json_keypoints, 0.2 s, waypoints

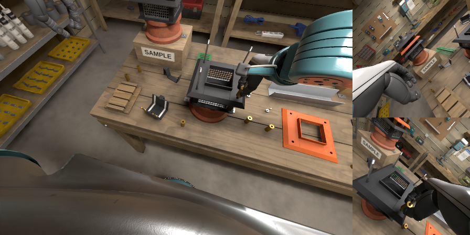R 467 -101 211, 0 5 -100, 100 0 0, 9, tips 15 32 124, 24 56 126, 6 57 125. L 440 378 320, 10 -1 -99, -99 9 -10, 21, tips 15 -29 125, 24 -65 126, 7 -65 125. Base. Camera 167 18 514, 45 13 -88, 27 -96 0
{"right": {"points": [466.5, -106.3, 330.4, 452.2, -100.5, 210.5, 481.5, -100.5, 210.6], "thumb": [14.9, 32.4, 124.3], "index": [24.1, 56.4, 125.7], "middle": [5.9, 57.0, 125.3]}, "left": {"points": [427.6, 379.2, 439.8, 419.6, 379.8, 318.3, 460.4, 376.2, 322.6], "thumb": [15.2, -28.5, 124.6], "index": [23.8, -64.9, 125.7], "middle": [6.6, -64.5, 125.3]}, "base": [0.0, 0.0, 0.000]}

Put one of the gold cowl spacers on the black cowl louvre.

{"right": {"points": [466.4, -106.4, 318.4, 456.9, -100.5, 198.5, 476.9, -100.5, 198.6], "thumb": [16.8, 39.7, 122.4], "index": [22.7, 50.4, 123.7], "middle": [5.8, 55.4, 124.7]}, "left": {"points": [427.6, 379.3, 439.9, 419.4, 380.0, 318.4, 460.6, 376.3, 322.7], "thumb": [15.2, -29.0, 124.6], "index": [24.0, -64.9, 125.7], "middle": [6.5, -64.6, 125.3]}, "base": [0.2, -0.1, 0.000]}
